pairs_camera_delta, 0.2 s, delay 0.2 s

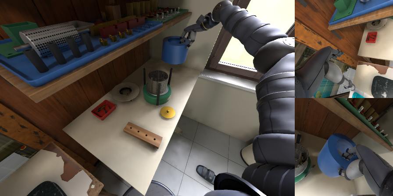R 231 -322 655, -9 59 80, -54 -71 45, 22, tips 15 29 124, 24 67 125, 6 65 125, -10 43 56, -22 42 51. L -446 63 163, 0 70 72, 23 70 -68, 96, tips 15 12 123, 21 -106 124, 4 -106 125, -13 -107 122, -28 -104 102. Base. Head -13 46. Camera 592, 0 -70 -72

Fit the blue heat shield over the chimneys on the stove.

R: position x=-60 y=+42 z=-64 rotation rx=+0.4 ry=-11.5 rz=-11.0 grip=-15 thumb thumb_x=+2 thumb_y=+12 thumb_z=-3 index index_x=-1 index_y=-7 index_z=-2 middle middle_x=+0 middle_y=-3 middle_z=-1 ring ring_x=+0 ring_y=+0 ring_z=+0 little little_x=+0 little_y=+0 little_z=+0 | L: position x=+0 y=+0 z=+0 rotation rx=+0.1 ry=+0.0 rz=+0.0 | base forward=+0 left=+0 turn_left=+0.0 | head pan=+0.1 tilt=+0.0
